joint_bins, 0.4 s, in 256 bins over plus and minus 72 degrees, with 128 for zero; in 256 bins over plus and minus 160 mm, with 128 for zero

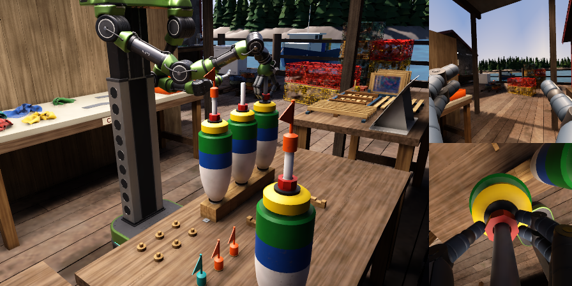R joints -25 54 63 25 -86 144, 693 120 430, 0 -1 -100, -39 -92 1, 39, tips 0 -28 145, 12 27 146, -12 29 146. L joints 0 -42 135 -102 -74 161, 176 441 470, -39 84 38, 88 46 -12, 108, tips 0 63 145, 12 -62 147, -12 -62 146. Torso joints 677. Base. Camera 1431 -1162 726, -59 73 -34, 78 63 -1

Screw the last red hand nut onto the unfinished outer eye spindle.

130 146 91 146 104 63 58 128 135 129 128 120 129 128 118 128 128 128 128 128 128 128 219 128 128 128 128 128 128 128 128 128 128 128 128 128
